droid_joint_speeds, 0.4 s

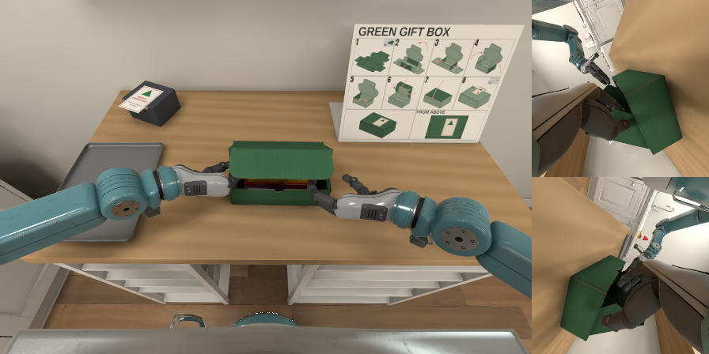R joints 3 58 -28 133 65 -21 -93, 406 -140 98, 88 27 -39, -29 96 1, 62, tips 15 8 124, 21 85 125, 4 85 125. L joints 39 55 -63 122 54 -13 -77, 456 78 98, 87 -35 -35, 37 93 -1, 0, tips 16 -42 122, 21 -53 125, 4 -54 123. Torso joints 345. Base. Head 0 54. Camera 128 0 511, 58 0 -81, 0 -100 0

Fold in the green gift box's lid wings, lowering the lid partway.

[-0.29, 0.03, 0.80, 0.31, -0.12, -0.73, 1.34, 0.35, 0.000, 0.000, 0.000, 0.000, 0.000, 0.000, 0.000, 0.000, 0.000, 0.00, 0.00, 0.00, 0.00, 0.00, -0.01, 0.00, 1.00, 0.000, 0.003, 0.002, 0.000, 0.003, -0.003, 0.000, 0.000, 0.000, -0.001, 0.000, 0.000, 0.000, 0.00, 0.00]
